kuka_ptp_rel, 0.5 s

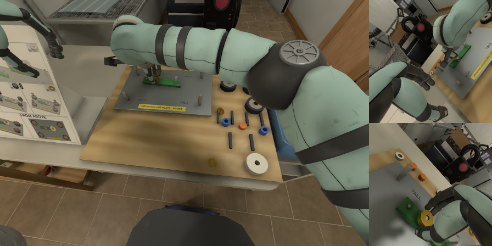R joints 118 5 -82 54 92 -91 107, 603 178 58, 0 0 -100, 100 0 0, 31, tips 12 17 104, 18 61 105, 3 61 106. L joints 106 115 -51 131 134 -92 67, 418 299 243, 0 0 -100, -98 17 0, 42, tips 12 -12 104, 17 -66 105, 3 -67 105. Torso joints 126. Base. Head 7 42. Camera 224 13 393, 51 9 -85, 12 -99 -3

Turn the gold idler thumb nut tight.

R: PTP_REL {A1 -9.98, A2 9.06, A3 12.13, A4 5.35, A5 3.29, A6 22.50, A7 -67.67}
R: GRIP(31.9)
L: PTP_REL {A1 -0.04, A2 0.21, A3 -0.10, A4 -0.01, A5 0.00, A6 0.22, A7 -0.30}
L: GRIP(42.4)
